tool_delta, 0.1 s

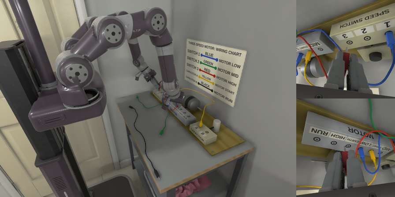R 144 484 778, 27 83 48, -87 -1 50, 11. L 42 483 1045, 56 82 -10, 22 -3 98, 11. Base. Camera 610, -3 49 87, 100 6 0

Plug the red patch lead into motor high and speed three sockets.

R490479528503490504489 L491508531502487497489 B500500500
